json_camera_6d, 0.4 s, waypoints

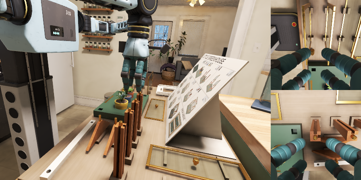R -3 -16 437, -7 95 31, -23 28 -93, 28, tips 19 -22 131, 19 22 131, -19 22 131, -19 -22 131. L -30 -177 890, -11 98 13, 97 13 -20, 14, tips 19 15 131, 19 -15 131, -19 -15 131, -19 15 131. Base. Camera 295, 7 -95 -30
{"right": {"position": [-0.003, -0.016, 0.437], "rotation": [0.971, 0.138, -0.196, -0.228, 0.283, -0.932], "gripper": 0.028, "thumb": [0.019, -0.022, 0.131], "index": [0.019, 0.022, 0.131], "middle": [-0.019, 0.022, 0.131], "ring": [-0.019, -0.022, 0.131]}, "left": {"position": [-0.030, -0.177, 0.890], "rotation": [0.212, -0.108, 0.971, 0.971, 0.135, -0.197], "gripper": 0.014, "thumb": [0.019, 0.015, 0.131], "index": [0.019, -0.015, 0.131], "middle": [-0.019, -0.015, 0.131], "ring": [-0.019, 0.015, 0.131]}, "base": [0.000, 0.000, 0.000]}

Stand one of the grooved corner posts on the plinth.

{"right": {"position": [-0.005, 0.021, 0.449], "rotation": [0.972, 0.128, -0.198, -0.227, 0.278, -0.933], "gripper": 0.021, "thumb": [0.019, -0.019, 0.131], "index": [0.019, 0.019, 0.131], "middle": [-0.019, 0.019, 0.131], "ring": [-0.019, -0.019, 0.131]}, "left": {"position": [-0.030, -0.177, 0.890], "rotation": [0.212, -0.108, 0.971, 0.971, 0.135, -0.197], "gripper": 0.015, "thumb": [0.019, 0.015, 0.132], "index": [0.019, -0.015, 0.131], "middle": [-0.019, -0.015, 0.131], "ring": [-0.019, 0.016, 0.131]}, "base": [0.000, 0.000, 0.000]}
